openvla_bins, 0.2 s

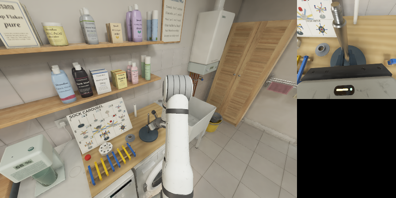R -3 216 885, -52 29 80, 71 -37 60, 14. Base. Camera 1658, 0 -85 -53

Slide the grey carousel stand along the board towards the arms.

128 137 113 128 128 128 0 128 128 128
